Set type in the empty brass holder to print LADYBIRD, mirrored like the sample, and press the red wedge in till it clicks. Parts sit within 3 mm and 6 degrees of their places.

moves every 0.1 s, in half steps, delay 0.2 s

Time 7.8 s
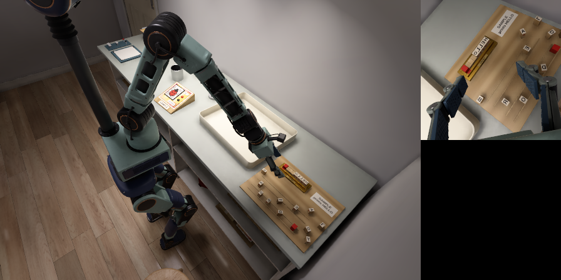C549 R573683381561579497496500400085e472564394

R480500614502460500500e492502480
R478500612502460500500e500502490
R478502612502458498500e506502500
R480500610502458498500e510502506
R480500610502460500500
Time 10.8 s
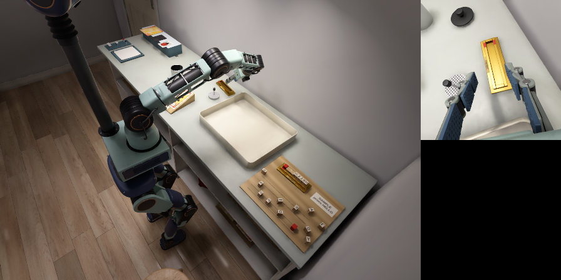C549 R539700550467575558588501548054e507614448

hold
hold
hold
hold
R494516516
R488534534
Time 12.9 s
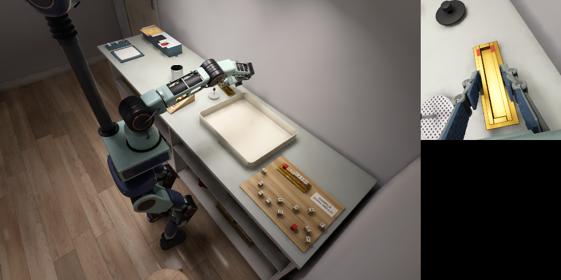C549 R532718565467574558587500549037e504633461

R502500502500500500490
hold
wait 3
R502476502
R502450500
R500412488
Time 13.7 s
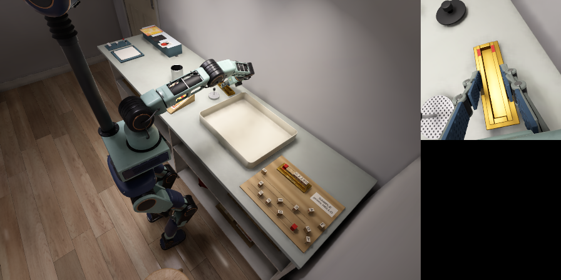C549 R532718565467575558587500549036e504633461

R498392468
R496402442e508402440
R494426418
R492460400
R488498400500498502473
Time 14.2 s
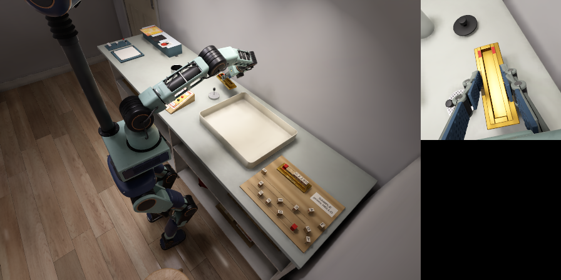C549 R532696556468574559587499548027e504614453

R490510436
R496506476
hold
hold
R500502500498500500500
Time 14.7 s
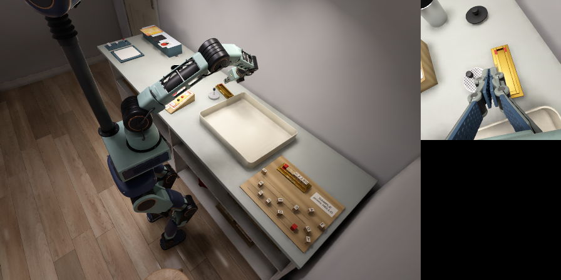C549 R530694540468574559587499549000e505600437

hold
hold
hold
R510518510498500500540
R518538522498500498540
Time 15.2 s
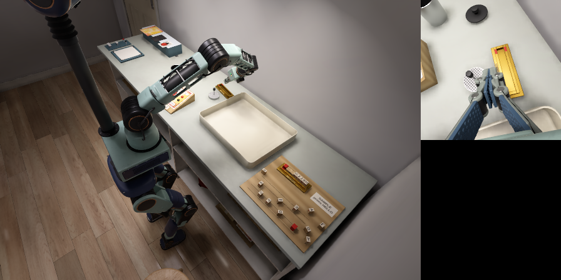C549 R530694540467574558587500549000e505601438

R522552532496500498540
R520554534496500498540
R510558534
R496556532
R490548528
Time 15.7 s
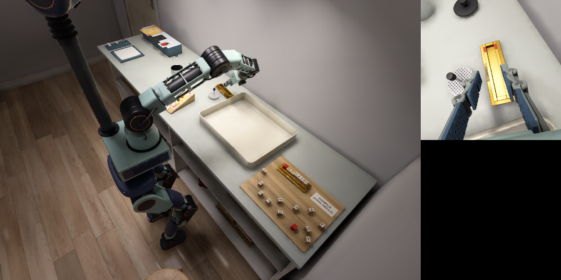C549 R534707548468577556587501549051e507615448

R488538524
R490530520
R492522516
R494512510
hold
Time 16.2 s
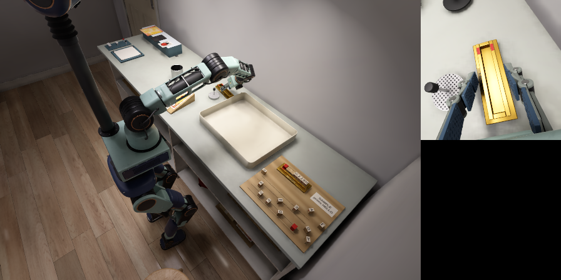C549 R532717554468576556587500549051e507622453

hold
R500500498500500500460
R500500500500500500460
R500500500500500500460
R500500500500500500460
R502500500500500498490
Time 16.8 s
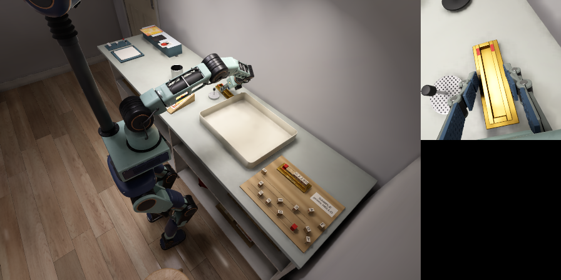C549 R531718554468576556587500549038e506623454

R502500500500500498490
R502500500500500500490
hold
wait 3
R502482500
R502466500
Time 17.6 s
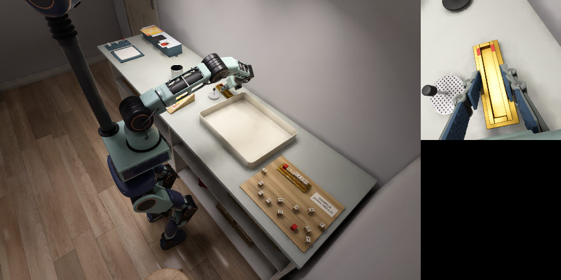C549 R531718554468577556587500549036e506623454

R500452502
R498452502
R500466498
R502480498
hold
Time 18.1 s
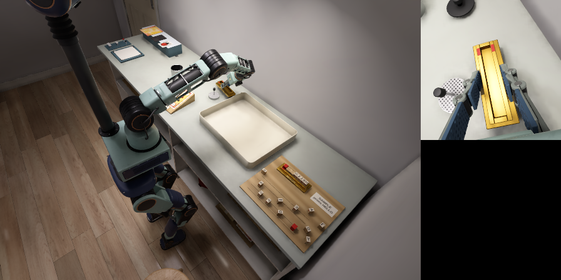C549 R531711554468577555587501549036e505618453

hold
hold
R500492498502500500500
R500480498
R502456498
R500432486
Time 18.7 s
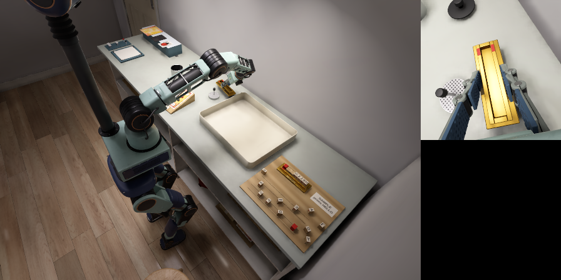C549 R531710554468577556587500549036e505618453

R496420464
R494428434
R492450408
R490476394e502440420
R488488390e502452420
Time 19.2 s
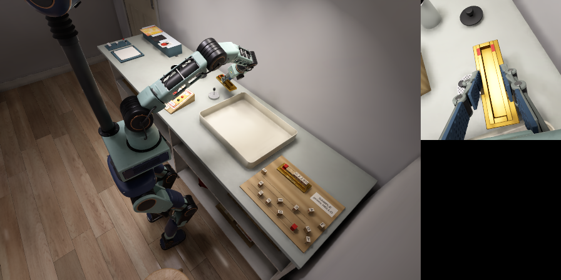C549 R531694545469577556587500549036e503604446

R488492392
R488494392
R488494392
R490494392
R490494390
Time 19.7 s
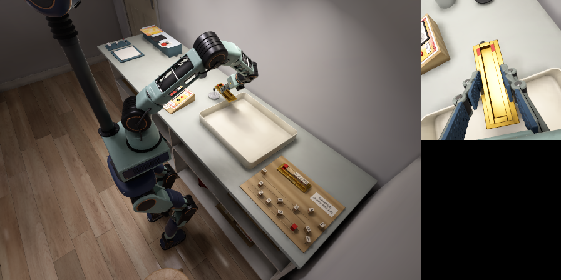C549 R528693515469577556587500549036e501589424

R488496390
R488496392
R488496392e482480440
R490494392
R490494394
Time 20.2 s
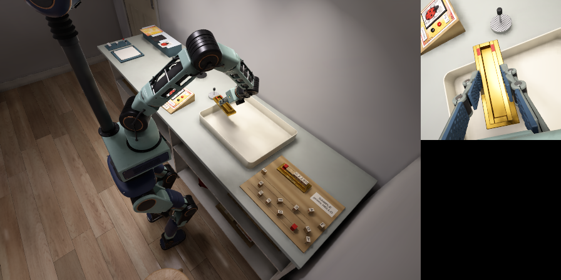C549 R525693486469577556587500549036e496581407

R488494394
R488494392
R490496390502500502500
R490496392
R488496390
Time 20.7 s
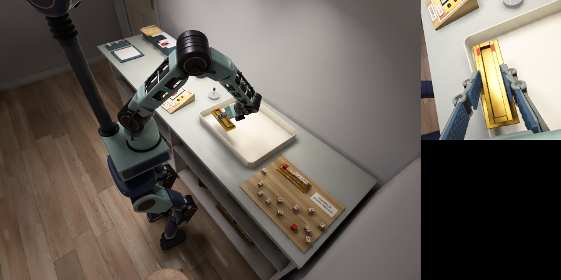C549 R522693457469577556587500549036e489576393

R488496390e478496458
R490502394e484502456
R490516398e492510458
R490536408e508524456
R492560424e524538456
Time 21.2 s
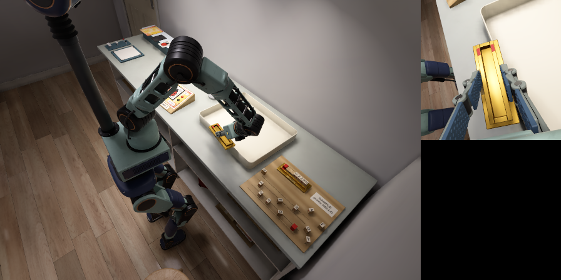C549 R519694427468576556587500549036e483574382

R496572448e532546462
R498572474e534548470
R498556490
R498538496
R500522498
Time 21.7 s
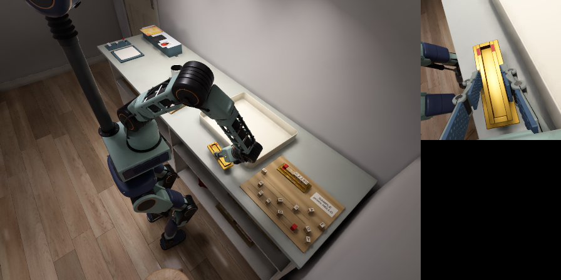C549 R518712413468576556587500549036e490585371

R500514500
R500506500
hold
hold
R500494498
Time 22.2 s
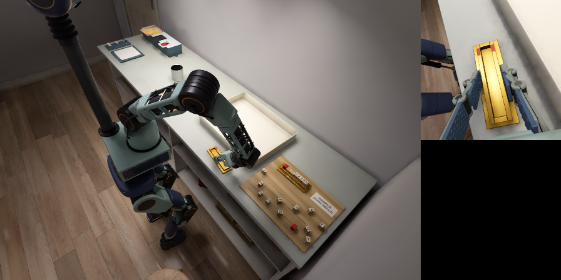C549 R518718412468577556587500549036e494590369

hold
R500500500500500500515
hold
hold
hold
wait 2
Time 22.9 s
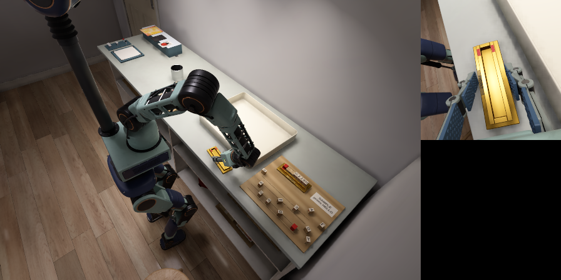C549 R518718412468577556587500549052e494590369

R500478500
R502452498500502500478
R512428490500506500500
R528418480500514500500
R548428464502532500500
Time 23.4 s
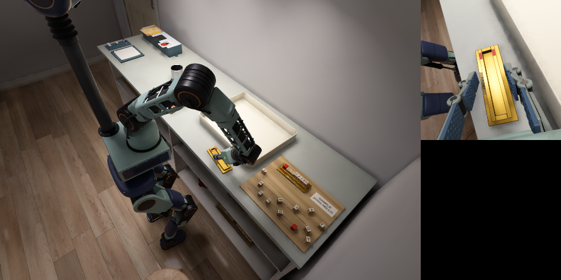C549 R519709412470577556588500547039e489584371

R562448454502546500500
R568470448504556502500
R568488450504562502500e476498470
R566498450502562500500e476498472
R564500452502562498500
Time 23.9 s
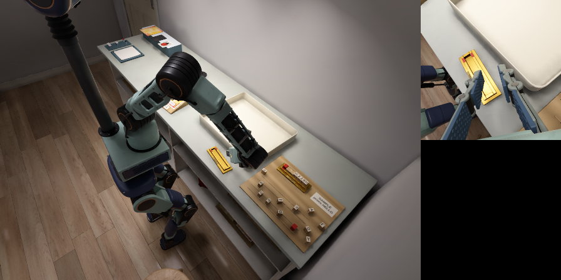C549 R533697401492576565599500511030e481578370

R566500452502564498500
R564500450502562500500
R562500450500562500500
R564502452500562498500
R564500452500562498500
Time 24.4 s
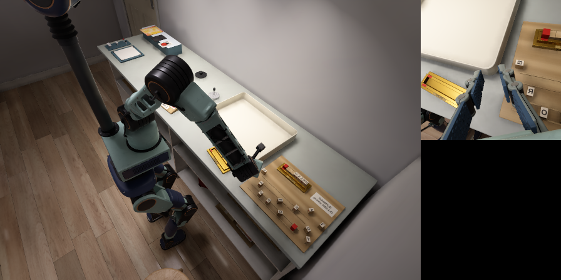C549 R552696386533574558586501449030e475577364

R564500450500562498500
R564500450500562496500
R560500452500560496500e488504486
R552498458500552498500e490506482
R542498464500544498500e496508484
